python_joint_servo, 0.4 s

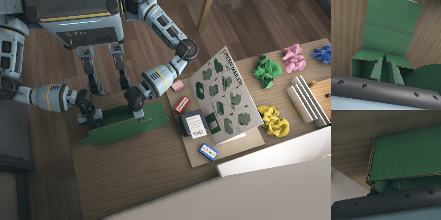R joints 92 22 -96 100 38 -78 79, 523 -56 28, 49 -2 -87, -13 99 -9, 15. L joints 100 38 -90 101 76 -82 -19, 495 173 79, 5 0 -100, 99 13 5, 20. Torso joints 436. Base. Camera 862 177 1095, -34 13 -93, 20 98 7
right.servo_j([1.605, 0.377, -1.679, 1.752, 0.662, -1.369, 1.376])
right.gripper.move(0.015)
left.servo_j([1.743, 0.667, -1.578, 1.769, 1.319, -1.434, -0.324])
left.gripper.move(0.020)
torso.move(0.436)
base.move(0.000, 0.000, 0.000)

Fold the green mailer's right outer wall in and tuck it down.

right.servo_j([1.576, 0.354, -1.720, 1.696, 0.603, -1.370, 1.380])
right.gripper.move(0.018)
left.servo_j([1.741, 0.660, -1.580, 1.753, 1.324, -1.434, -0.332])
left.gripper.move(0.021)
torso.move(0.435)
base.move(0.000, 0.000, 0.001)
